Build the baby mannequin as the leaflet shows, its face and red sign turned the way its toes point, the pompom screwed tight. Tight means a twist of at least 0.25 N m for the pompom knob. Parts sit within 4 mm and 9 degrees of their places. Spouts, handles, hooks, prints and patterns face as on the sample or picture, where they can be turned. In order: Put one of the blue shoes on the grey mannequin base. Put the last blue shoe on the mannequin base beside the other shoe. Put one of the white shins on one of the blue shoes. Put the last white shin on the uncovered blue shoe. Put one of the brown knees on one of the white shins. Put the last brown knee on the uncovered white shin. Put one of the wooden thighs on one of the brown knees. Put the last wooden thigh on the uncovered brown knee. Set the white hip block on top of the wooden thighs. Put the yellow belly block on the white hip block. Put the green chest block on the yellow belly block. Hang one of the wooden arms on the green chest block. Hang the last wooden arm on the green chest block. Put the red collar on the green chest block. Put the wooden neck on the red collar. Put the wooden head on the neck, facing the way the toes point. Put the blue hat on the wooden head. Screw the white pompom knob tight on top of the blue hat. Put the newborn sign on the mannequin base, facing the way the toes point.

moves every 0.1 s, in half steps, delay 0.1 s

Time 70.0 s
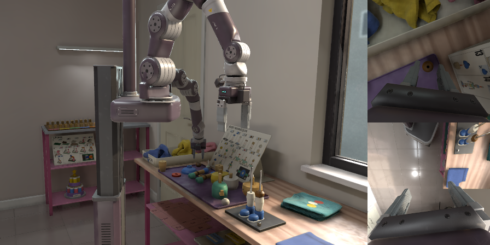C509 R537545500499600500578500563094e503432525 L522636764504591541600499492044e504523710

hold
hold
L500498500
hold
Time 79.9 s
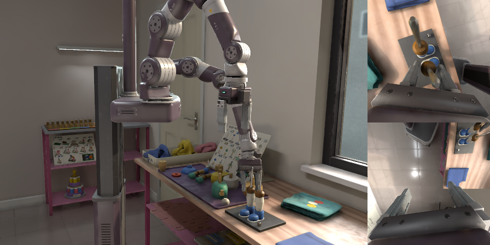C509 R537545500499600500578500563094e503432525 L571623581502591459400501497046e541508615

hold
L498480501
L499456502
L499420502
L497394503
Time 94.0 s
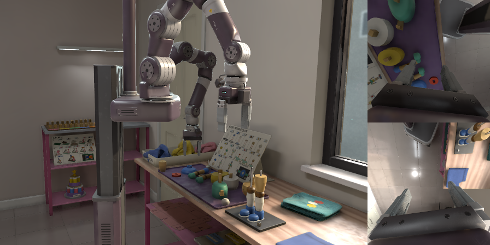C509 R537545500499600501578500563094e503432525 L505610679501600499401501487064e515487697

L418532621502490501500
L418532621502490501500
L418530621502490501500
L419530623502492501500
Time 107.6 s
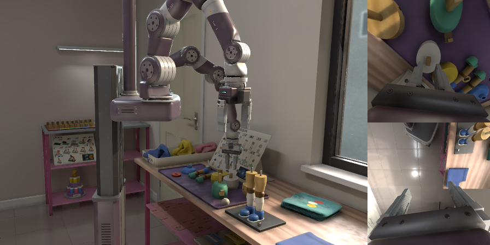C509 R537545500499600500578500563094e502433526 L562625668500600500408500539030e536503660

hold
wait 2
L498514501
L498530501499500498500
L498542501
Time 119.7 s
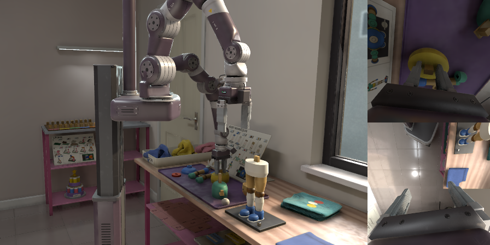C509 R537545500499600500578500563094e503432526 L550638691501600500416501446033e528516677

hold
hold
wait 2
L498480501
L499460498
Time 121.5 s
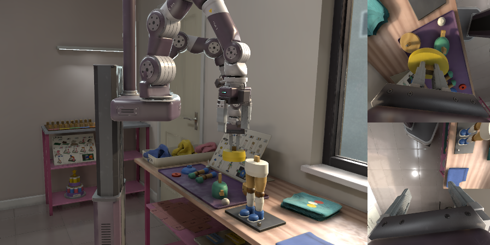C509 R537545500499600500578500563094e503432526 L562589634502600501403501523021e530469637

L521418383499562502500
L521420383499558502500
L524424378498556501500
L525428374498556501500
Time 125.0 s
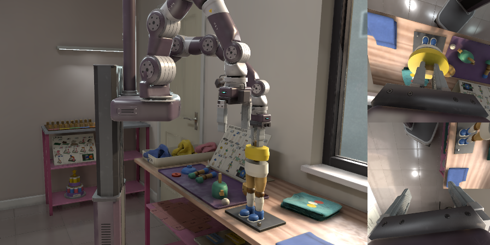C509 R537545500499600500578500563094e503432526 L574574576501600499448501586021e527473605

L497510503
L496508501
L496508501
hold
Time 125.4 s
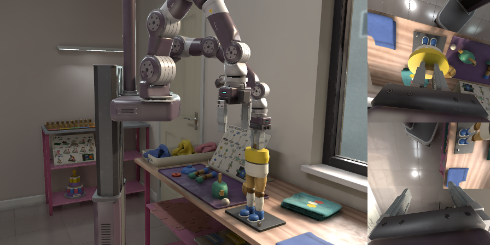C509 R537545500499600500578500563094e503432526 L574576576501600500448501586021e528475604

L497500503
hold
hold
L499498502500500500511
hold
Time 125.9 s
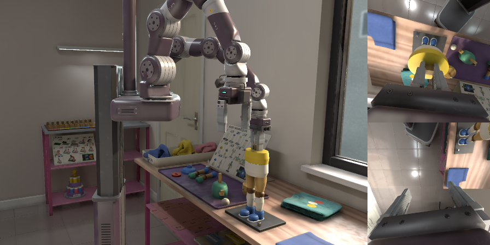C509 R537545500499600500578500563094e503432526 L574577576501600500448501586021e528475604

hold
hold
hold
hold
L496482501
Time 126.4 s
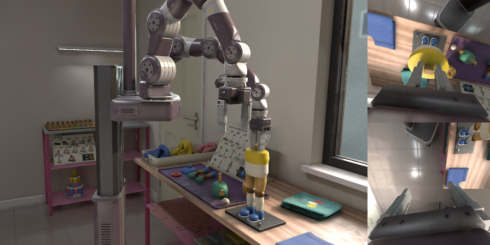C509 R537545500499600500578500563094e503432526 L574577576501600500448501586032e528475604

L497464503
L498450515500502500500
L499450535499504502500
L496472571497508505500
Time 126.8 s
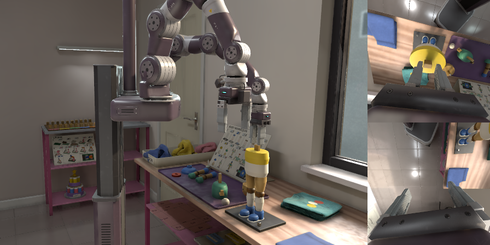C509 R537545500499600500578500563094e503432526 L574569579501600499450501586032e526468607

L491506606494514510506e512486561
Re501502498 L481536625494520516500e516510570
L469556624493524520500e524528568
L456568617493526520500e529536563
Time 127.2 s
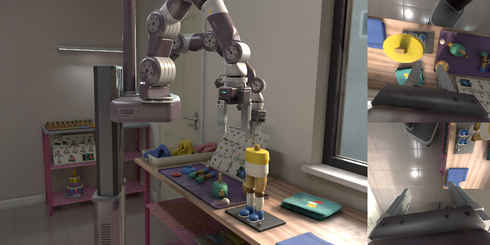C509 R537545500499600500578500563094e503432526 L571574602490599495461501592038e530468621

L444576610493528522500e530542558
L436578604493530522500
L428580597496530524500
L421586593498528523500
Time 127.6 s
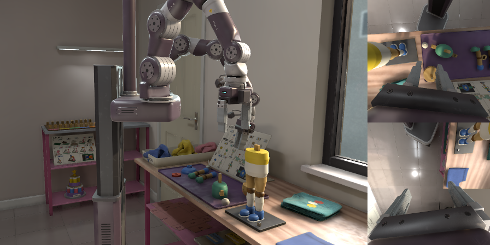C509 R537545500499600500578500563094e502432526 L558591624473596494481501598038e535478632

L422586581499524519500
L431586562500518515500
L449580542501514510500
L469564523502508506500
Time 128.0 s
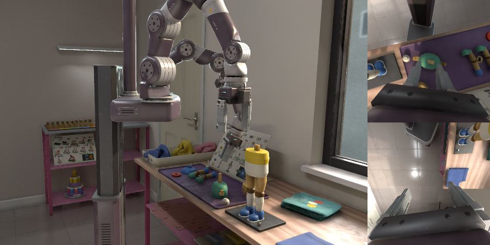C509 R537545500499600500578500563094e502432526 L545609637461592497495501600038e538493639

L486542510
L497520503
hold
hold
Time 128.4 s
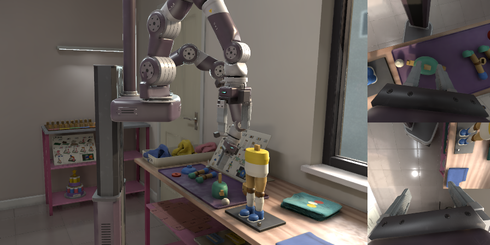C509 R537545500499600500578500563094e502432526 L543615638460592498496500600038e539498640

hold
hold
L498498501
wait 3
L498516499
L498536499
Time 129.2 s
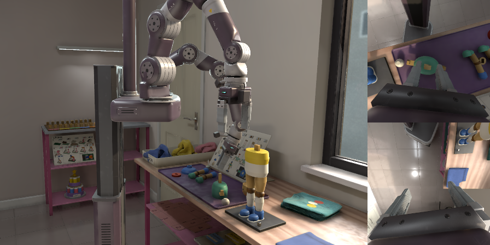C509 R537545500499600500578500563094e502432526 L543616638460592498496500600038e539499639

L498550501
L498552501
L498544501
L498530501
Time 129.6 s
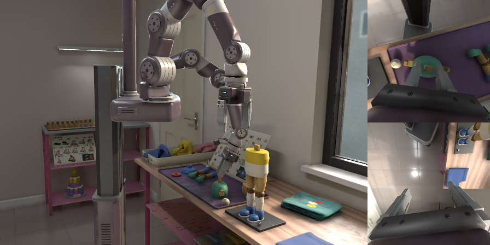C509 R537545500499600500578500563094e502432526 L543626637460592498496500600038e539510639

L499514502
hold
hold
L498498501500500500462
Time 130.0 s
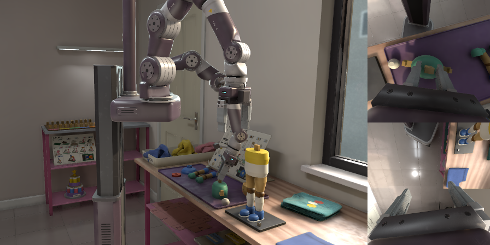C509 R537545500499600500578500563094e502432526 L543628637460592498496500600038e539512639

hold
hold
hold
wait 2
L498480501
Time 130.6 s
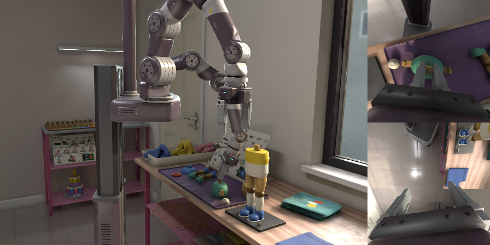C509 R537545500499600500578500563094e502432526 L543628637460592498496500600021e539512639

L498458501500502500500
L504422499500512500500
L507392496500524500500
L522376488500544500500
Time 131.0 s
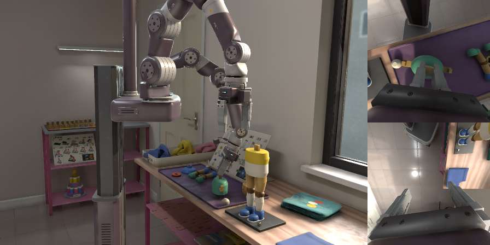C509 R537545500499600500578500563094e502432526 L544617637461592501502500600021e539497638

L532378479501564502500
L542384470501578502500
L546394463501584502500
L547404459501586502500
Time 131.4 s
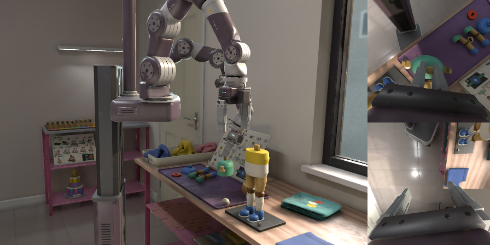C509 R537545500499600500578500563094e503432526 L551593632465592519546500589021e535479627

L548408456501588502500
L545412453500590500500
L545416451500590500500
L541418446500588500500
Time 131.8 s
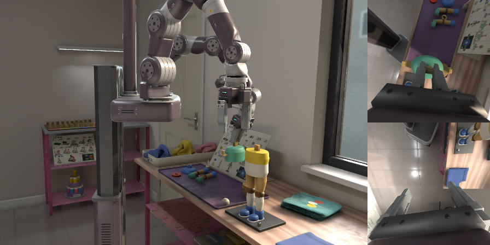C509 R537545500499600500578500563094e502432526 L561574622483592536590499543021e528467617

L539420442500588500500
L537418435500590500500
L533418429500588500500
L529420422500584500500
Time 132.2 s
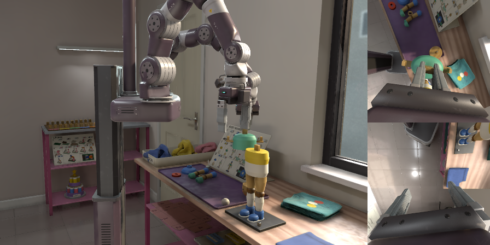C509 R537545500499600500578500563094e503432526 L569558609508591540598500480021e519457611

L525424415500582500500
L520432402500580500500
L510448398500572500500
L504480406498556501500
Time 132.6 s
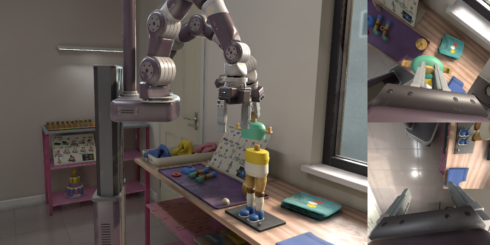C509 R537545500499600500578500563094e503432526 L575543590529591530571500430021e512450607

L499514424498540501500
L497534457498520501500
L496532485
L496520501
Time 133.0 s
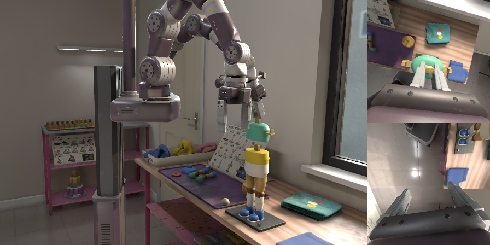C509 R537545500499600500578500563094e503432526 L575546576535591521552500414021e512454602

L497506505499500498500
hold
L495498503
L496498501
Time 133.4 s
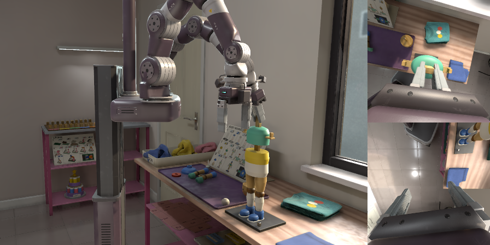C509 R537545500499600500578500563094e502432526 L575547577536591521551500414021e512454602

hold
hold
hold
hold
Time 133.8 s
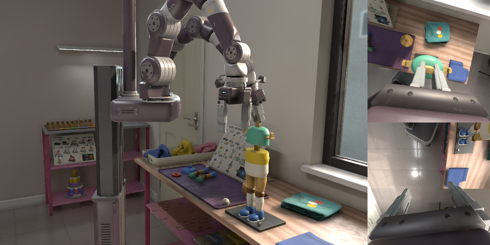C509 R537545500499600500578500563094e502432526 L575548576536591521552500414021e512454602

hold
L495496503
hold
L497498505
hold
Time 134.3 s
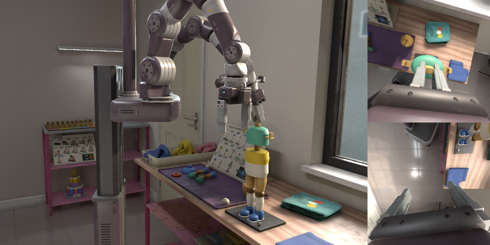C509 R537545500499600500578500563094e502432526 L575548577536591521552500414021e512454602

hold
hold
L496498501
L496502501
L497508503
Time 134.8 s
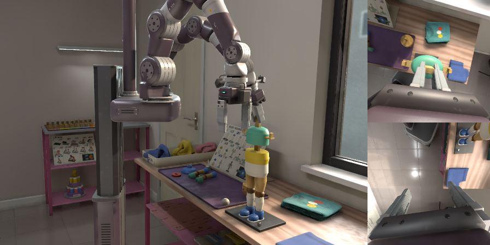C509 R537545500499600500578500563094e502432526 L575548577536591521552500414021e512454602

L497510503
L499510502
L499508502498500499500
L497510503
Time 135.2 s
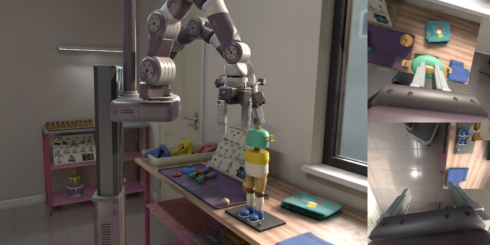C509 R537545500499600500578500563094e502432526 L575551577536591521552499414021e513456601

L497508503
L497508503
L497508503
L497510503
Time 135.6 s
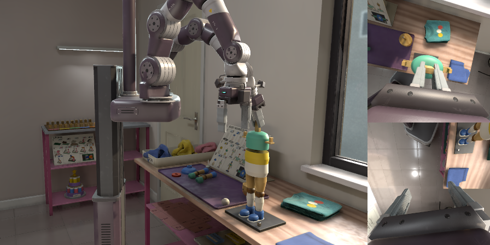C509 R537545500499600500578500563094e502432526 L575553577536591520552498414021e513457601

L497510503
L497508503
L497504503
hold
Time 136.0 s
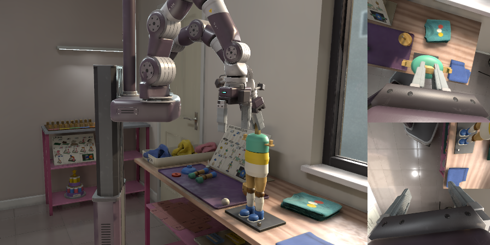C509 R537545500499600500578500563094e502432526 L575555577536591520552498414021e514458601

hold
L497498503500500500511
hold
hold
